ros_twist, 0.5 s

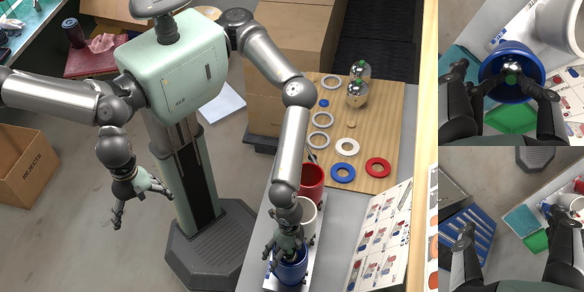R 383 -352 1367, -1 0 -100, 0 100 0, 126, tips 0 -75 145, 23 74 147, 0 74 147, -23 74 147. L 583 -32 988, 0 0 -100, 18 98 0, 14, tips 0 18 144, 23 -78 145, 0 -15 145, -23 -78 145. Base. Camera 1048 -481 2300, -56 32 -76, 62 78 -12

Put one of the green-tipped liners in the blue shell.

right_twist: {linear: {x: 0.000, y: 0.001, z: 0.000}, angular: {x: 0.00, y: 0.00, z: 0.00}}
right_gripper: {position: 0.126}
right_thumb: {thumb_x: 0.000, thumb_y: 0.000, thumb_z: 0.000}
right_index: {index_x: 0.000, index_y: 0.000, index_z: 0.000}
right_middle: {middle_x: 0.000, middle_y: 0.000, middle_z: 0.000}
right_ring: {ring_x: 0.000, ring_y: 0.000, ring_z: 0.000}
left_twist: {linear: {x: 0.000, y: -0.001, z: -0.001}, angular: {x: 0.00, y: 0.00, z: 0.01}}
left_gripper: {position: 0.017}
left_thumb: {thumb_x: 0.000, thumb_y: 0.051, thumb_z: 0.024}
left_index: {index_x: 0.000, index_y: 0.000, index_z: 0.000}
left_middle: {middle_x: 0.000, middle_y: -0.077, middle_z: 0.047}
left_ring: {ring_x: 0.000, ring_y: 0.000, ring_z: 0.000}
cmd_vel: {linear: {x: 0.000, y: 0.000}, angular: {z: 0.000}}
